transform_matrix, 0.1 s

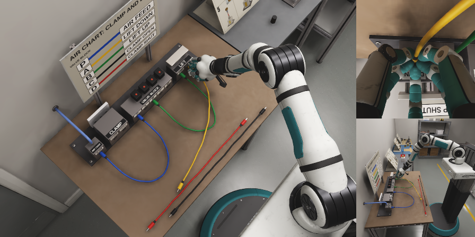R 712 -265 905, 66 6 -74, 54 64 54, 7, tips 0 -16 147, 14 -2 146, 6 6 144, -7 9 145, -9 -5 145. Base. Camera 240 367 2264, 25 -28 -93, -75 -66 0
matrix: -0.513 0.543 0.665 0.712 0.764 0.642 0.065 -0.265 -0.392 0.541 -0.744 0.905; gripper: 0.007; thumb: 0.000 -0.016 0.147; index: 0.014 -0.002 0.146; middle: 0.006 0.006 0.144; ring: -0.007 0.009 0.145; little: -0.009 -0.005 0.145
base: 0.000 0.000 0.000

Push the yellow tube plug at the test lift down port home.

matrix: -0.514 0.538 0.668 0.711 0.762 0.644 0.068 -0.264 -0.394 0.544 -0.741 0.904; gripper: 0.000; thumb: 0.000 -0.006 0.142; index: 0.003 -0.001 0.140; middle: 0.002 0.002 0.141; ring: -0.002 0.002 0.141; little: -0.002 -0.001 0.140
